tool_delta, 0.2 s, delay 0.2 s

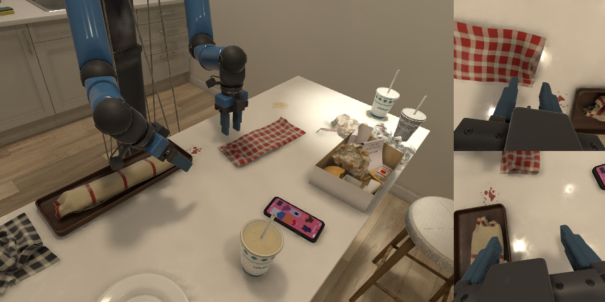R -95 514 598, 48 78 40, 72 -8 -69, 94. L 62 536 785, 8 99 -8, -79 1 -61, 36. Base. Camera 1560, 6 63 78, 100 -9 0

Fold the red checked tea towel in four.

R500500500 L510504522501497502506 B500500500
